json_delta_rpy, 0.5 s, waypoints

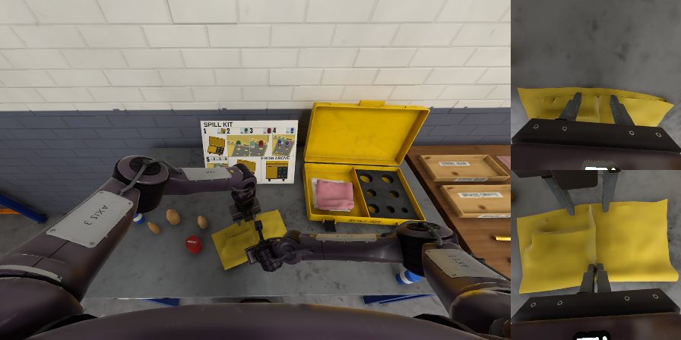R 367 -10 17, 38 15 -91, 36 -93 0, 5. L 476 38 23, -4 -1 -100, 36 -93 0, 52. Base. Head 0 52. Camera 132 0 798, 62 0 -78, 0 -100 0

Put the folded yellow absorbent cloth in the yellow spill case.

{"right": {"position": {"x": -0.8, "y": -2.3, "z": -2.6}, "rotation": {"roll": 0.0, "pitch": 0.1, "yaw": -0.1}, "grip": 0.06}, "left": {"position": {"x": 0.0, "y": -0.3, "z": -10.2}, "rotation": {"roll": 0.1, "pitch": 0.1, "yaw": 0.0}}, "base": {"forward": 0.0, "left": 0.5, "turn_left": 0.0}, "head": {"pan": 0.3, "tilt": -0.1}}
